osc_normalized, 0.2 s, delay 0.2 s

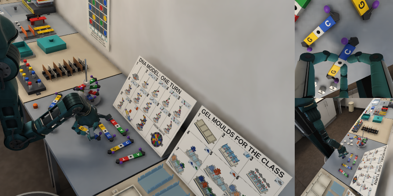R 347 -41 41, 0 0 -100, -92 -40 0, 22, tips 0 -24 136, 15 9 135, -14 8 136. Base. Camera -39 -939 1016, 49 63 -61, 83 -56 8

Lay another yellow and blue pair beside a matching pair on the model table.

[0.000, -0.006, -0.083, 0.000, 0.000, 0.000, 0.90, 0.000, 0.000, 0.000, 0.001, 0.000, 0.005, 0.001, 0.000, 0.006, -0.002, 0.000, 0.000]
